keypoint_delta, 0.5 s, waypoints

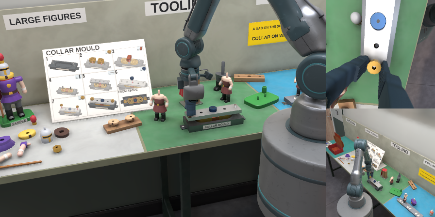R 72 621 1193, 1 100 -1, 6 -1 -100, 28. Base. Camera 691, -2 45 89, 100 5 0

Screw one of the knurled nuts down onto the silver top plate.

R488500507520501465477501541 B500500500
